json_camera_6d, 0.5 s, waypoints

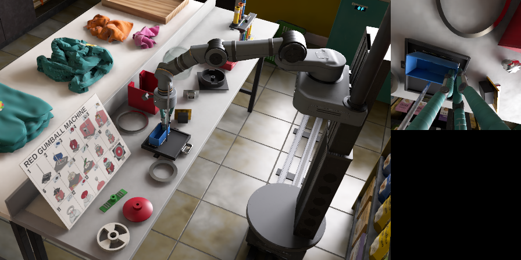R -139 -17 1949, -5 74 67, -58 -56 59, 7. Base. Camera 1362, 8 -73 -68
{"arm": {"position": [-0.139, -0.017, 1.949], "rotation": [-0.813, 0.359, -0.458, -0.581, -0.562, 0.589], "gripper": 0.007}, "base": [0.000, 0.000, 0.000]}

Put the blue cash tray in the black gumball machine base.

{"arm": {"position": [-0.140, -0.015, 1.949], "rotation": [-0.813, 0.359, -0.459, -0.581, -0.563, 0.588], "gripper": 0.000}, "base": [0.000, 0.000, 0.000]}
